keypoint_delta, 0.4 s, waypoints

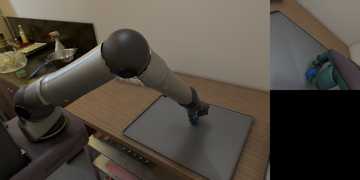R 202 594 656, 3 100 3, 62 -4 78, 16, tips 15 31 124, 24 61 125, 7 62 125, -10 40 62, -21 40 56. Base. Camera 627, -6 53 85, 99 11 0

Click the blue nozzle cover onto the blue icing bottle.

R480460570509499511491501489t501518494i498491497m500490495r500500496l500501497 B500500501
